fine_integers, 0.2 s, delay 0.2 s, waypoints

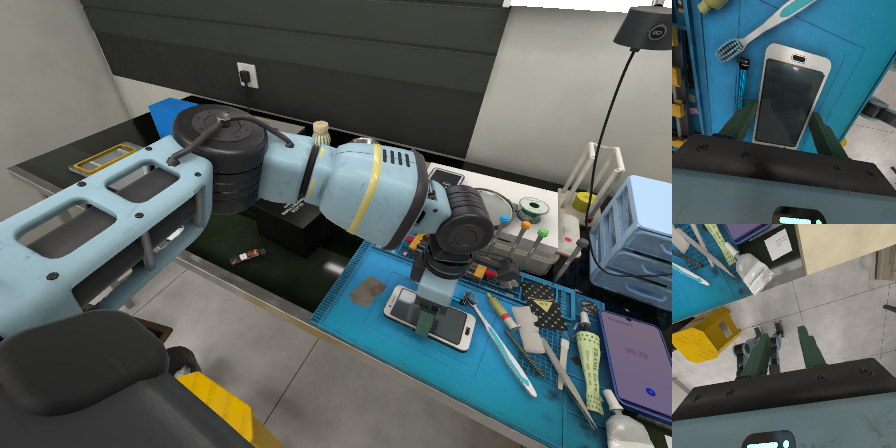R 421 -267 193, 0 1 -100, -1 -100 -1, 38. L 557 83 25, -1 -1 -100, -100 -9 1, 73. Base. Camera 202 46 506, 63 41 -66, 55 -84 0
42113,-26746,19302,-31365,90,64,3837,55720,8292,2505,23071,-21182,-33,7337,0,0,0

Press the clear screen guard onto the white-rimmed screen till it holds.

42180,-26670,19382,-31365,89,64,3837,55720,8292,2905,22969,-21275,-46,7337,-35,16,1
